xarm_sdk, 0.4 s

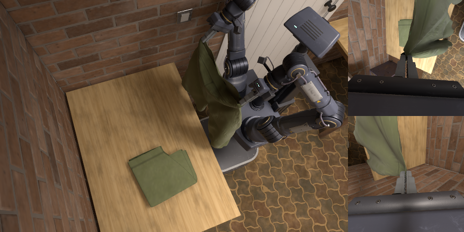R 312 -206 538, 59 0 -81, 81 0 59, 2. L 300 125 555, 59 0 -81, -81 0 -59, 3. Base. Camera 762 417 1448, -20 -34 -92, -93 37 6
right.set_servo_cartesian([312.0, -206.0, 537.6, 144.0, -0.1, 90.2])
right.set_gripper_position(15)
left.set_servo_cartesian([300.4, 124.6, 554.6, -144.1, -0.1, -90.1])
left.set_gripper_position(23)
base.move(0.0, 0.0, 0.0)

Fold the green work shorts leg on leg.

right.set_servo_cartesian([312.1, -207.9, 538.1, 144.0, -0.1, 90.2])
right.set_gripper_position(0)
left.set_servo_cartesian([300.1, 126.2, 555.3, -144.1, -0.1, -90.1])
left.set_gripper_position(3)
base.move(0.0, 0.1, 0.0)
